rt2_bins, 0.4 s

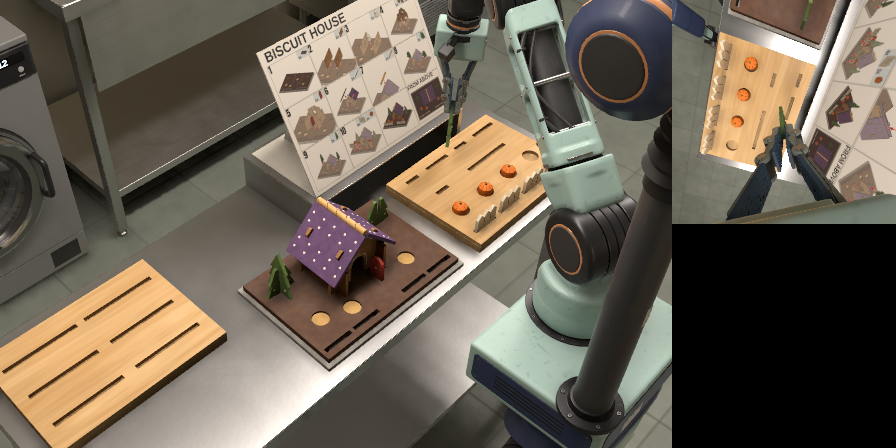R 525 -325 180, 1 0 -100, 84 55 1, 7. Base. Camera -288 825 1196, 50 -51 -70, -71 -71 0

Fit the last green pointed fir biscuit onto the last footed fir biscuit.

0 123 184 137 128 127 187 240 128 128 128
